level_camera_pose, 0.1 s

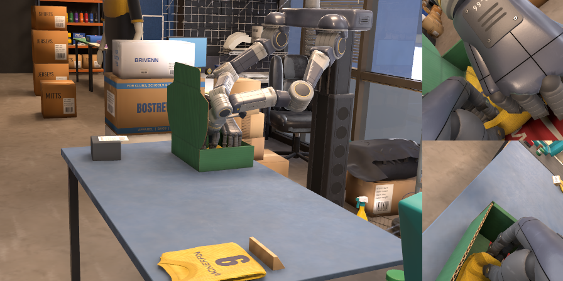R 105 539 2061, 0 100 0, 41 0 -91, 3, tips 14 39 124, 20 57 126, 4 57 125, -13 52 122, -28 52 109. L 15 538 2020, 0 100 0, 41 0 -91, 2, tips 15 -33 125, 21 -51 126, 2 -48 126, -13 -47 121, -27 -49 109. Base. Camera 1385, 1 23 97, 100 -3 0
R526635765500600500541500409003t500500500i500500500m500500500r500500500l500500500 L504635755500600500541500409002t500500500i500500500m500500500r500500500l500500500 B500500500

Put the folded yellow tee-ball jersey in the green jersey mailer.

R526636765500600499540499409000t502499498i501502498m501506500r500509500l499512500 L504635755500600500541500409000t501495497i500493500m501489500r499487501l498483501
